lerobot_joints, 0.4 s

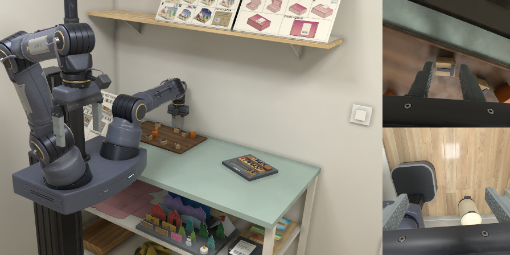R joints 12 6 3 65 -21 105 -15, 387 -401 501, 0 0 -100, 0 -100 0, 110. L joints 91 69 -58 29 62 76 -15, -79 811 40, 1 0 -100, 98 20 0, 38. Torso joints 580. Base. Camera 1079 -1089 892, -46 81 -36, 86 51 5
{"right_j1.pos": 11.7, "right_j2.pos": 6.2, "right_j3.pos": 2.6, "right_j4.pos": 64.7, "right_j5.pos": -20.7, "right_j6.pos": 104.9, "right_j7.pos": -15.2, "right_grip.pos": 100, "left_j1.pos": 91.0, "left_j2.pos": 68.8, "left_j3.pos": -58.4, "left_j4.pos": 29.4, "left_j5.pos": 61.9, "left_j6.pos": 76.5, "left_j7.pos": -15.1, "left_grip.pos": 35, "t1.pos": 580.1, "forward.pos": 0.0, "left.pos": 0.0, "turn_left.pos": 0.0}

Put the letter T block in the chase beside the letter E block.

{"right_j1.pos": 11.7, "right_j2.pos": 6.2, "right_j3.pos": 2.6, "right_j4.pos": 64.7, "right_j5.pos": -20.7, "right_j6.pos": 104.9, "right_j7.pos": -15.2, "right_grip.pos": 100, "left_j1.pos": 91.5, "left_j2.pos": 69.9, "left_j3.pos": -58.0, "left_j4.pos": 28.2, "left_j5.pos": 61.9, "left_j6.pos": 76.0, "left_j7.pos": -14.7, "left_grip.pos": 21, "t1.pos": 580.1, "forward.pos": 0.1, "left.pos": 0.0, "turn_left.pos": 0.0}
